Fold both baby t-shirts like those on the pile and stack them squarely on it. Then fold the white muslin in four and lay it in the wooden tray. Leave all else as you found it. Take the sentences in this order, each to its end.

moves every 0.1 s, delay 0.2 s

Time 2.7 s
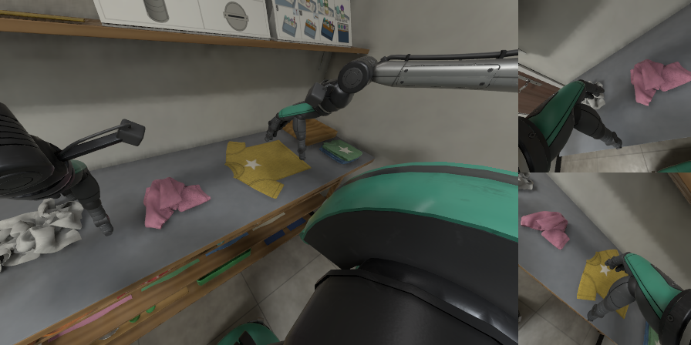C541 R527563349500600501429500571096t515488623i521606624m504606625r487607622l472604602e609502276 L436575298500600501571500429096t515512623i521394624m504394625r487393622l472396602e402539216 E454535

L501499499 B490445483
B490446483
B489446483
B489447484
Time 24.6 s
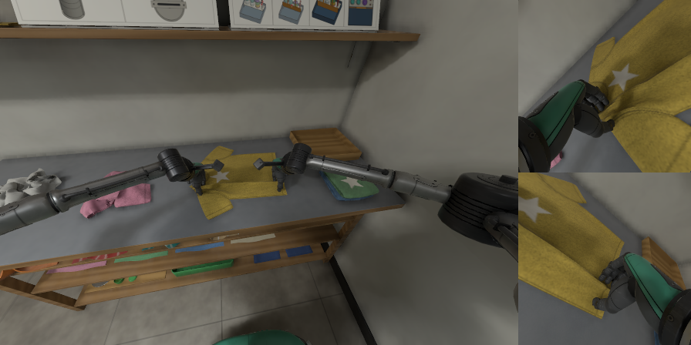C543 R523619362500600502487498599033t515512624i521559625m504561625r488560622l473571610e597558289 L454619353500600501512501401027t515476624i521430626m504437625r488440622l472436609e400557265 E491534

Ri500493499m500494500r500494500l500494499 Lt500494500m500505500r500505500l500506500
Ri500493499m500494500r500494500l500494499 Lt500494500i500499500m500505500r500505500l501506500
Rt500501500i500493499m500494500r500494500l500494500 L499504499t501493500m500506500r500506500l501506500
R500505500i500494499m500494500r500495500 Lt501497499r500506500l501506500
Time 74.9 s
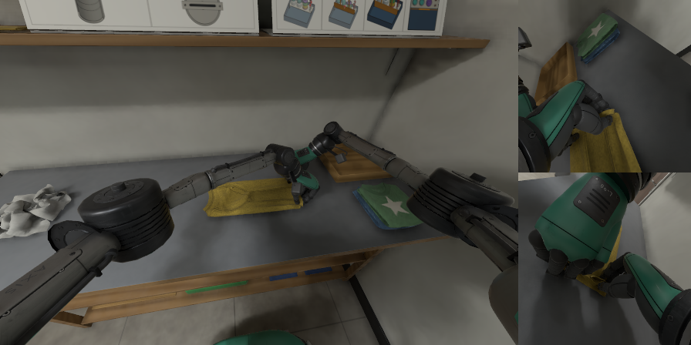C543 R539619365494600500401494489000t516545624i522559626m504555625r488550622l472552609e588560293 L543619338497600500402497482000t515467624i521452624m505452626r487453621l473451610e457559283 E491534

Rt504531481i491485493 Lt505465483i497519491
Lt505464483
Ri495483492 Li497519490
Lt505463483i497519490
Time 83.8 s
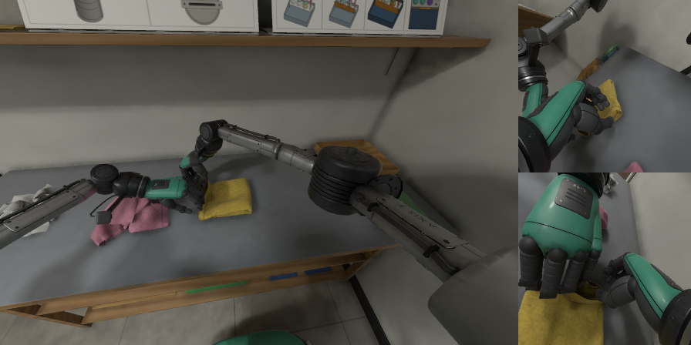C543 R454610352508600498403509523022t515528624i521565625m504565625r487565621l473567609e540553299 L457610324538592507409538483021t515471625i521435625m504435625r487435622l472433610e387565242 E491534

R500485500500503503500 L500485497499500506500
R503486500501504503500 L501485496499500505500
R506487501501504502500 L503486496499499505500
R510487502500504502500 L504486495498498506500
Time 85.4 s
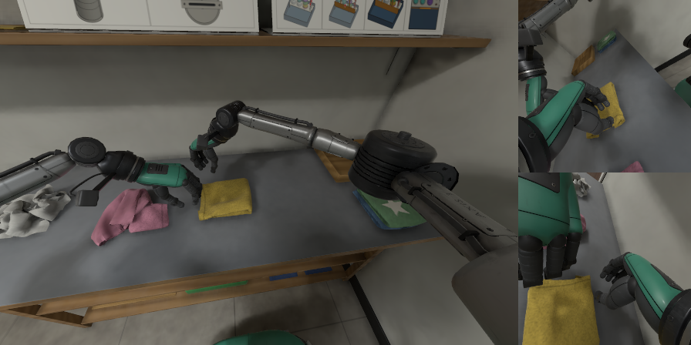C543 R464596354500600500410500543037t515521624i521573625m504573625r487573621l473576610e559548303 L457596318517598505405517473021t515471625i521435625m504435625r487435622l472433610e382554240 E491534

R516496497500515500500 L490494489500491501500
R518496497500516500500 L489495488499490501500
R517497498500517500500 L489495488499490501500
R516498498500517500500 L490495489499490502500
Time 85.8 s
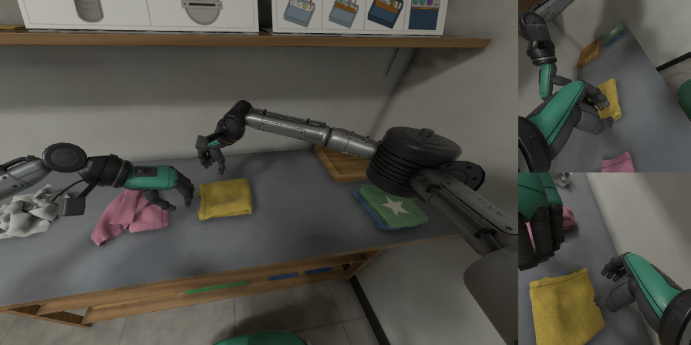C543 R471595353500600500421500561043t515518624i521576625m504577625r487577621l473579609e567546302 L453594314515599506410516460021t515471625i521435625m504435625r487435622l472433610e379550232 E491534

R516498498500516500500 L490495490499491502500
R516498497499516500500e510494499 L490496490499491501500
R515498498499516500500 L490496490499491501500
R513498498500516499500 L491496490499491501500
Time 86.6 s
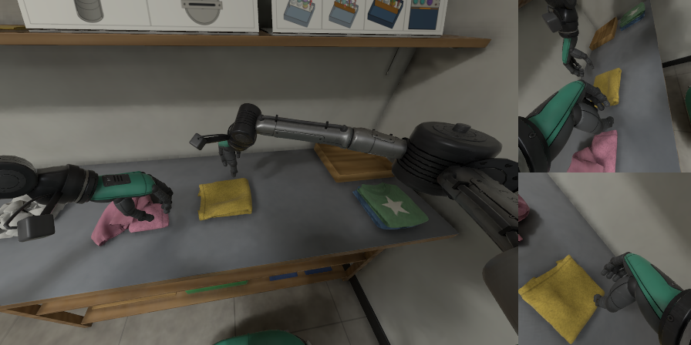C543 R484593351499600500459500591043t515518624i521576625m504577625r487577621l473579609e575543301 L444590305509599507424511436021t515471625i521435625m504435625r487435622l472433610e376542217 E491534

R509499497500516499500 L493497493499493501500
R508500497500516500500e496496501 L493498494499493501500
R507500498500516500500 L494498495499493501500
R507500498499516500500 L494498495499494501500
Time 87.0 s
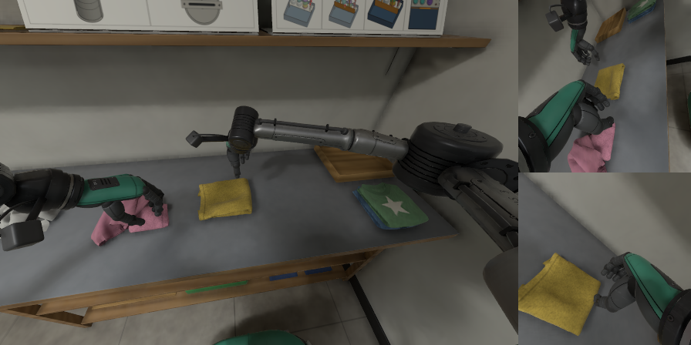C543 R488593350500600500483500599043t515518624i521576625m504577625r487577621l473579609e575543301 L441589303507600506431510428021t515471625i521435625m504435625r487435622l472433610e375539212 E491534

R506501497499516500500 L495499495499494501500
R505501498500517499500 L495499496499494501500
R505501498500517499500 L495499496499494501500
R505501497500517500500 L494498496499494501500
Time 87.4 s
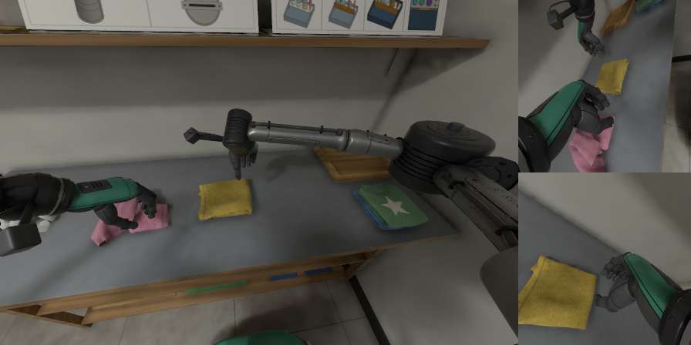C543 R490593349500600500508500600043t515518624i521576625m504577625r487577621l473579609e572543302 L439589301505600505438508422021t515471625i521435625m504435625r487435622l472433610e375537208 E491534

R505502497500517500500 L495498496498494501500
R505503498500518499500e488500502 L496498496498495501500
R505503498500518499500e488500502 L496499497499495501500
R504503498500517500500e488502501 L495499497499495501500
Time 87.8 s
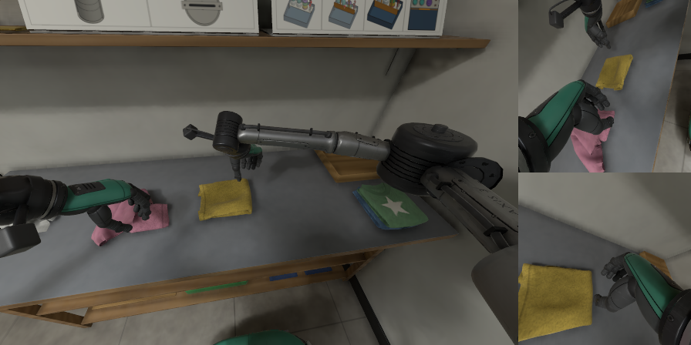C543 R493594348500600500534500594043t515518624i521576625m504577625r487577621l473579609e567544302 L436588299503600503445505417021t515471625i521435625m504435625r487435622l472433610e376536206 E491534

R504503497500517500500 L496499497499495501500
R504504497500517500500 L497499497499495501500
R504505497500517500500 L497500497498495501500
R503505498500517499500e487499501 L496499497498496501500
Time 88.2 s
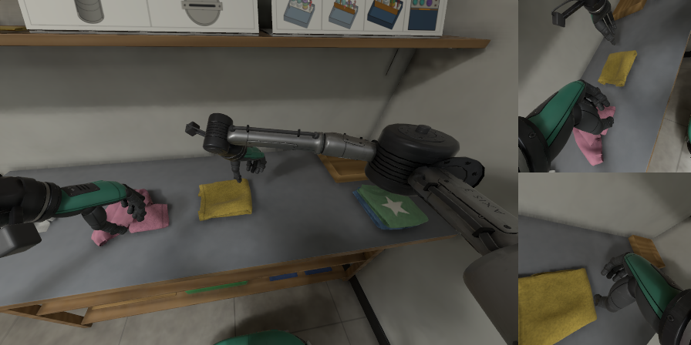C543 R495596347499600500557500582043t515518624i521576625m504577625r487577621l473579609e562546303 L434588298502600502451503413021t515471625i521435625m504435625r487435622l472433610e376535204 E491534

R503505499499516499500e487492501 L496499498499496501500
R502505499500515500500e488491501 L497499498499496500500
R502504498500515500500e488492501 L498499498499497500500
R502505498500514500500e489493501 L498500498499498501500
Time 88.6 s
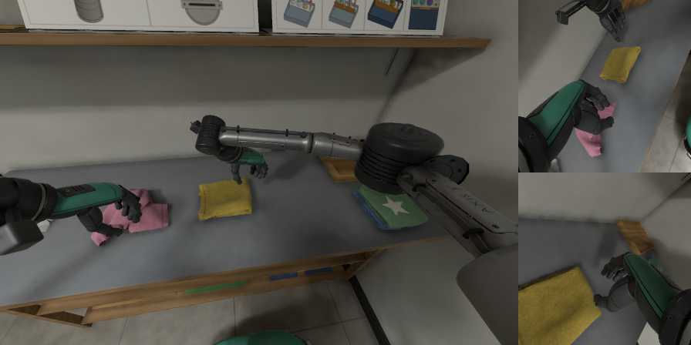C543 R496598346500600500575500566043t515518624i521576625m504577625r487577621l473579609e557544303 L433588297501600500457501410021t515471625i521435625m504435625r487435622l472433610e376534203 E491534

R502505499500514500500e489492500 L498499498500498501500
R502504500500513500500e488492500 L498499499500498500500
R502504499500512500500e491493499 L498500498500498500500
R501505499500512500500e491499499 L498500498500498500500
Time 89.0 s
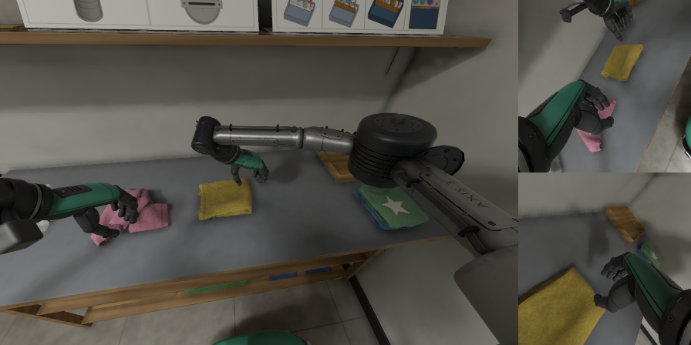C543 R496600346500600500588500548043t515518624i521576625m504577625r487577621l473579609e553540303 L432588296500600500460500408021t515471625i521435625m504435625r487435622l472433610e376534202 E491534

R501505500499511500500e492503499
R501506499499510501500 L499500500500499500500
R501505500500510501500 L499500500500499500500
R501506500500510501500 L499500499500499500500
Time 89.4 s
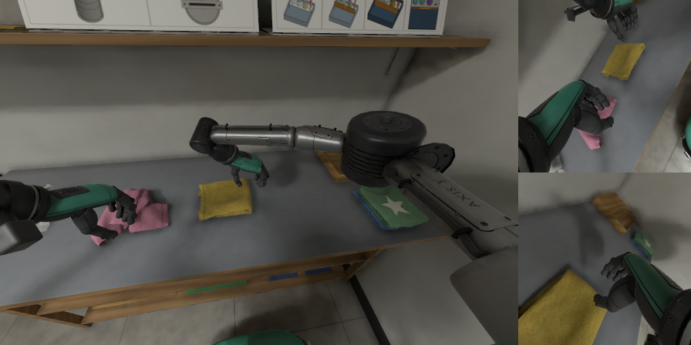C543 R497603345499600500594501533043t515518624i521576625m504577625r487577621l473579609e549541303 L431588295500600500462500407021t515471625i521435625m504435625r487435622l472433610e376533201 E491534

R500506499500509501500 L499500499500499500500
R500506499500508501500 L499499499
R501505500500506501500
R501503500499504501500
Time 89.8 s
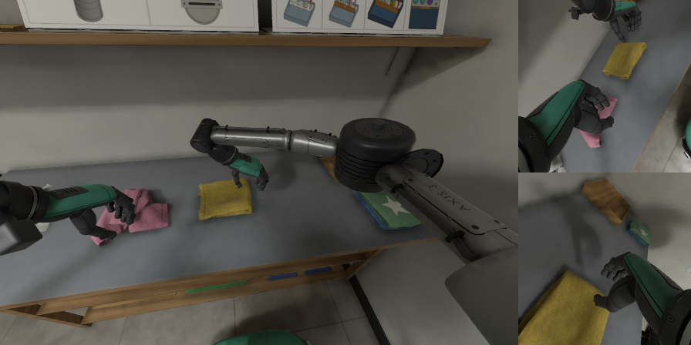C543 R497605345498600500598502520043t515518624i521576625m504577625r487577621l473579609e547544302 L431588295500600500463500407021t515471625i521435625m504435625r487435622l472433610e377533201 E491534

R500502500499503501500
hold
hold
hold
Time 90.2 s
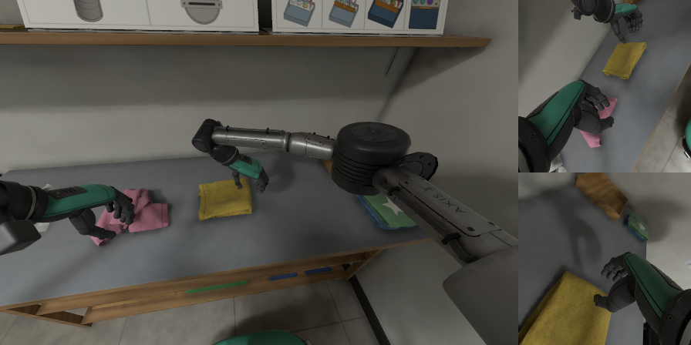C543 R497607345496600499599504515043t515518624i521576625m504577625r487577621l473579609e547545302 L431587295500600500463500407021t515471625i521435625m504435625r487435622l472433610e377533201 E491534

R498508499501500499500
R497516499
R497517499
R498514499500500499500
R498511499
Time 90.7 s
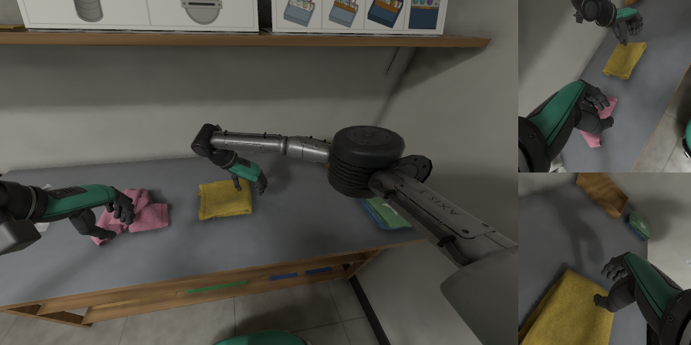C543 R496611345497600500599503515043t515518624i521576625m504577625r487577621l473579609e545547301 L431587295500600500463500407021t515471625i521435625m504435625r487435622l472433610e377533201 E491534

R499509499
R500508500
R500507500
R500505500
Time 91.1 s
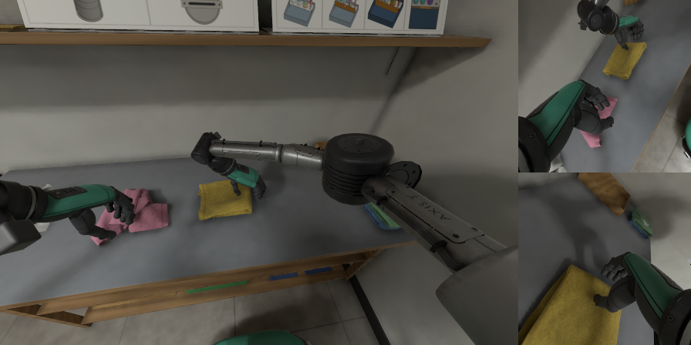C543 R496616345498600500599502515043t515518624i521576625m504577625r487577621l473579609e543550301 L431587295500600500463500407021t515471625i521435625m504435625r487435622l472433610e377533201 E491534

R500503500
hold
hold
Rt500499500
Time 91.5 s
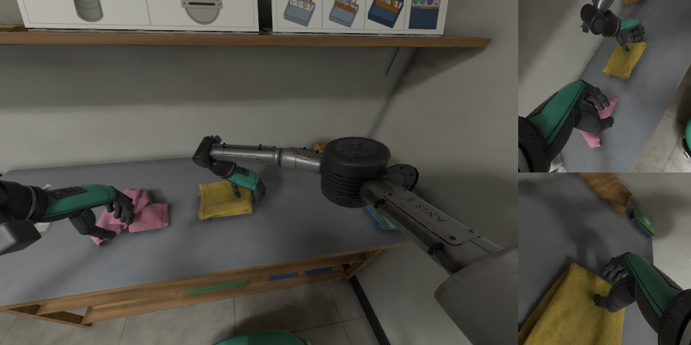C543 R496618345498600500599502515043t515518625i521576625m504577625r487577621l473579609e543551300 L431588295500600500463500407021t515471625i521435625m504435625r487435622l472433610e376533201 E491534

Rt500499501 L500500500
hold
Rt500499501
hold
Rt500498500
hold
Rt500501500i500499500m500499500r500498500
Rt500505500i500496500m500496500r500495500l500496500
R500501500
Rt500505499i500496500m500496500r500495500
Rt500505499i500496500m500496500r500495500l500496500
Ri500496500m500496500r500495500l500496500
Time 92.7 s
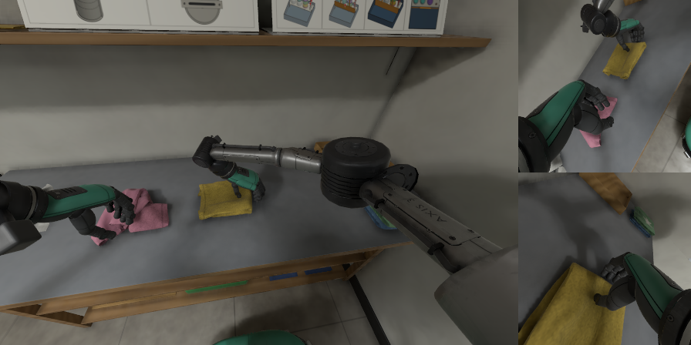C543 R496618345498600500599502515038t515520625i521573625m504573625r487572621l473575609e543551300 L431588295500600500463500407021t515471625i521435625m504435625r487435622l472433610e377533201 E491534

Rt500504500i500496500m500496500r500495500l500496500
R501500500i500496500m500496500r500495500l500496500
Rt500503500i500496500m500496500r500495500l500495500
Rt500504500i500496500m500496500r500495500l500495500
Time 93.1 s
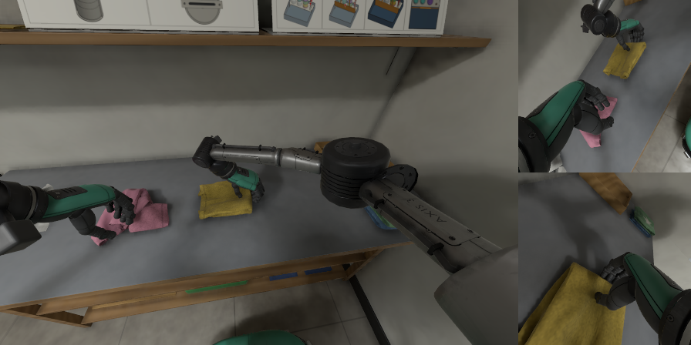C543 R496618345498600500599502515029t515524624i521568625m504569625r487566621l472571609e543551300 L431588295500600500463500407021t515471625i521435625m504435625r487435622l472433610e377533201 E491534

Rt500505500i500496500m500496500r500495500l500494500
Ri500496500m500496500r500495500l500494500
Rt500505500i500496500m500496500r500495500l500494500
Rt500506500i500496500m500496500r500495500l500494500
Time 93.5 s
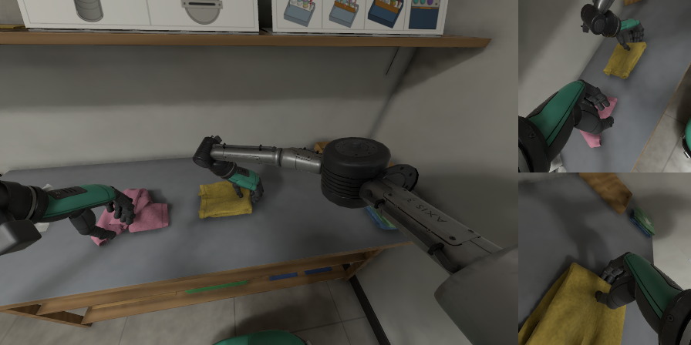C543 R496618345498600500599502515022t515527624i521563625m504564625r487560622l472565610e543551300 L431588295500600500463500407021t515471625i521435625m504435625r487435622l472433610e377533201 E491534

Rt500506500i500496500m500496500r500495500l500494500
Rt500507499i500495500m500496500r500495500l500494500
Rt500507499i500495500m500496500r500495500l500494500
Rt501508499i500495500m500496500r500494500l501494500
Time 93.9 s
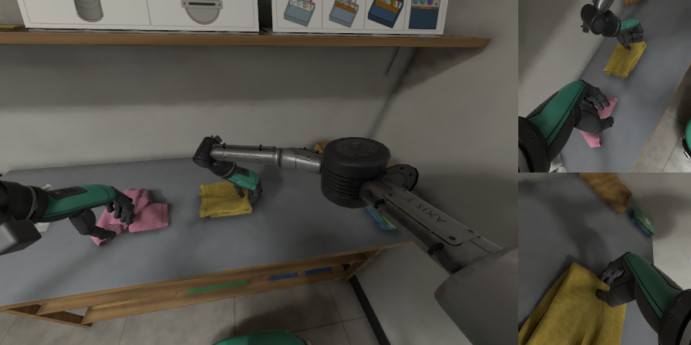C543 R496618345498600500599502515014t515530625i521559625m504559625r487555622l472557610e543551300 L431588295500600500463500407021t515471625i521435625m504435625r487435622l472433610e377533201 E491534

Ri500495500m500495500r500494500l501494500
Rt501506500i500494500m500495500
Rt500502500i500493499m500495500
Ri500493498m500495500
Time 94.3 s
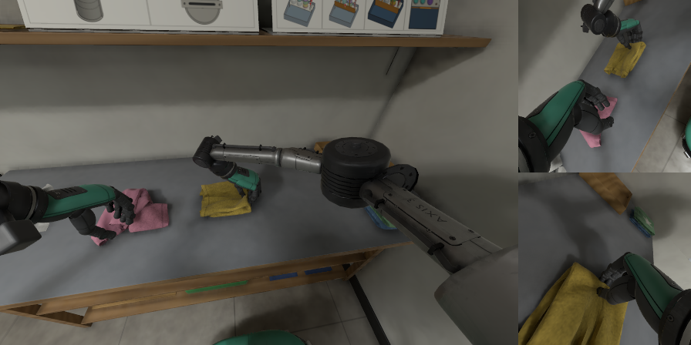C543 R496618345498600500599502515005t515534625i521554626m504554625r487549622l472550610e543551300 L431588295500600500463500407021t515471625i521435625m504435625r487435622l472433610e377533201 E491534

Rm500494500
Rt502516495i499492497m500497498
Rt503530488i498486494m500494495
Rt505542480i497479490m501491493
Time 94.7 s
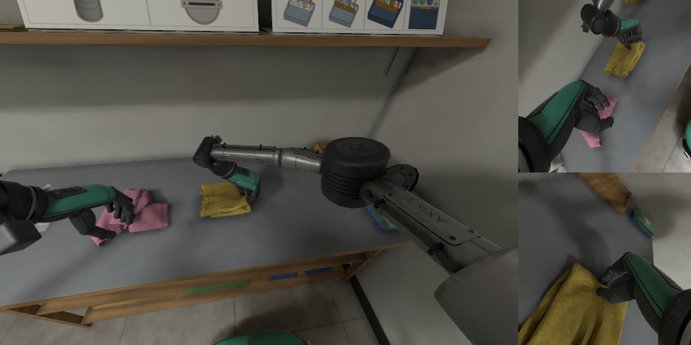C543 R496618345498600500599502515003t514532626i521550626m504550627r487547622l473549610e543551300 L431588295500600500463500407021t515471625i521435625m504435625r487435622l472433610e376533201 E491534

hold
Rt506540480
R501501500
hold
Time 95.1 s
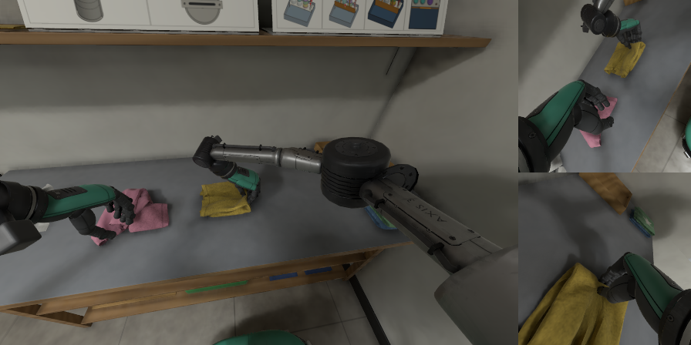C543 R496618345498600500599502515001t514536625i522551626m505552625r487547622l473549610e543551301 L431588295500600500463500407021t515471625i521435625m504435625r487435622l472433610e377533201 E491534

R502501500
hold
R502501500
hold
R502501501
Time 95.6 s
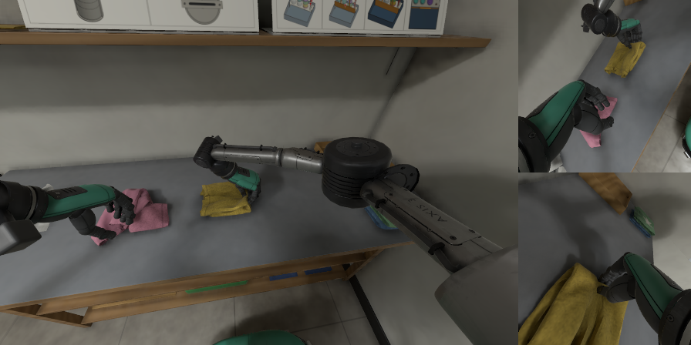C543 R496618345498600500599502515001t515536625i522551626m505552625r487547622l473549610e543551301 L431588295500600500463500407021t515471625i521435625m504435625r487435622l472433610e377533201 E491534

hold
R502502500
R502502500
hold
R502501501
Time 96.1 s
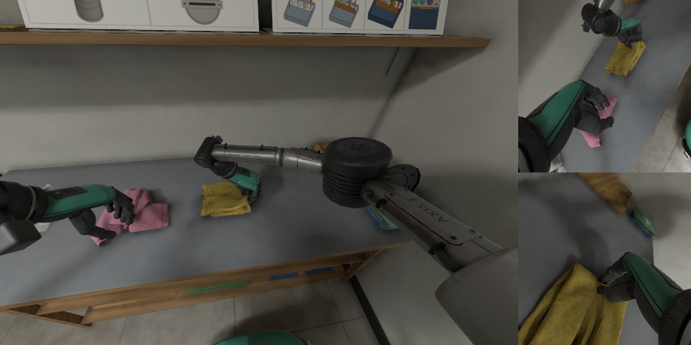C543 R497618345498600500599502515001t515536625i522551626m505552625r487547622l473549610e544551301 L431588295500600500463500407021t515471625i521435625m504435625r487435622l472433610e377533201 E491534

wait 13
R502500500
R501499500
R501496500500500499500
R500494500e496493501
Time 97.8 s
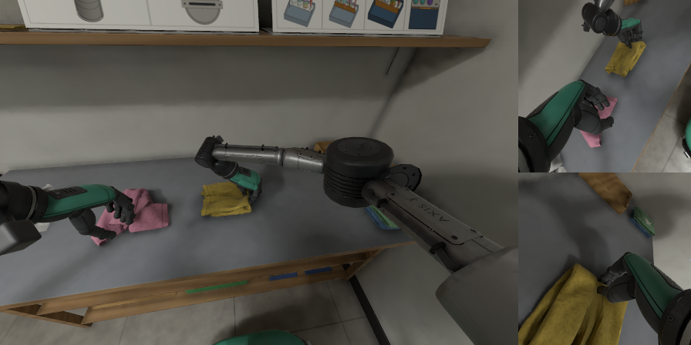C543 R497618345498600500599502515001t515536625i522551626m505552625r487547622l473549610e544551301 L431588295500600500463500407021t515471625i521435625m504435625r487435622l472433610e377533201 E491534

R499491500500500499500e497492500
R498488499
R498488498500500499500
R498487499
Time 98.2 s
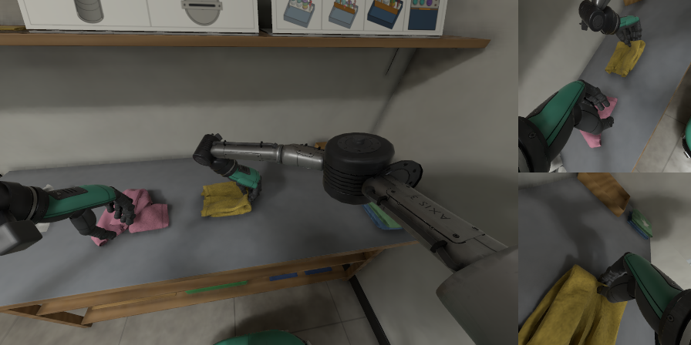C543 R496615345499600500599501515000t515536625i522551626m505552625r487547622l473549610e543548301 L431588295500600500463500407021t515471625i521435625m504435625r487435622l472433610e377533201 E491534

R497486499
R496485499
R494485498
R494485497e494488501
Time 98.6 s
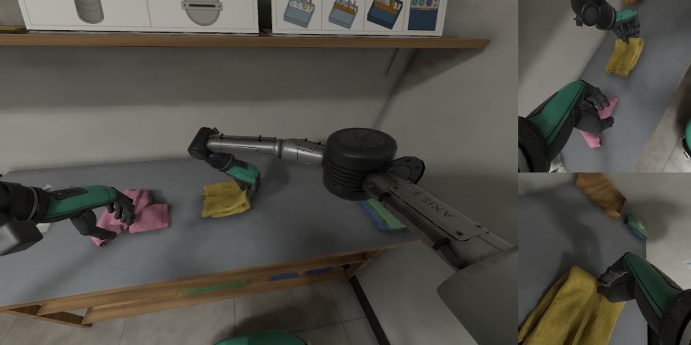C543 R495609345500600500599500515000t515536625i522551626m505552625r487547622l473549610e543546301 L431588295500600500463500407021t515471625i521435625m504435625r487435622l472433610e376533201 E491534

R493484497e492483501
R492483497e491482500
R493485497e493485499
R494487497e494490499
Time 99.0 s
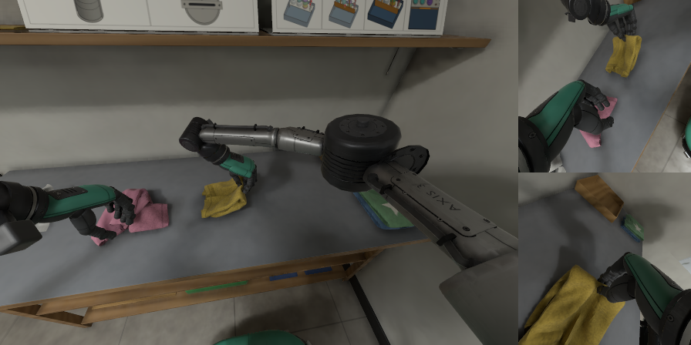C543 R492602343500600500599500515000t515536625i522551626m505552625r487547622l473549610e540539301 L431588295500600499463500407021t515471625i521435625m504435625r487435622l472433610e377533201 E491534

R495490498e495494499
R496493499500500500500e496496499
R498496500
hold
